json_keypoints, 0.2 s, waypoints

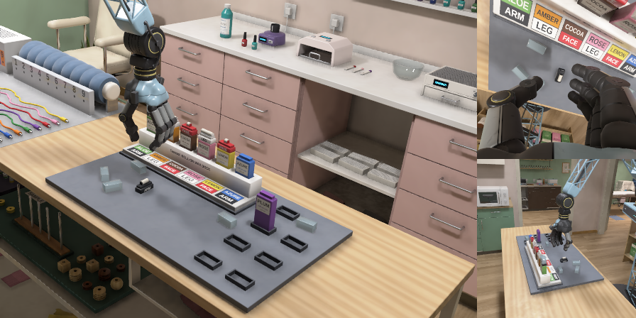R 643 295 1003, 2 -2 -100, 67 -74 3, 51, tips 0 -39 176, 30 36 178, 0 36 178, -30 36 178. Camera 172 -1129 1692, 43 79 -44, 89 -44 8
{"arm": {"points": [640.5, 297.5, 1123.0, 619.2, 321.5, 1001.9, 667.1, 268.6, 1004.1], "thumb": [0.0, -38.5, 175.7], "index": [30.3, 36.1, 177.9], "middle": [0.0, 36.2, 178.1], "ring": [-30.3, 36.4, 178.2]}}

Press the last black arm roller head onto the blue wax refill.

{"arm": {"points": [631.2, 276.5, 1095.7, 613.9, 302.9, 974.5, 652.2, 242.2, 977.1], "thumb": [0.0, -38.3, 175.6], "index": [30.3, 36.0, 177.8], "middle": [0.0, 36.0, 178.0], "ring": [-30.3, 36.2, 178.1]}}
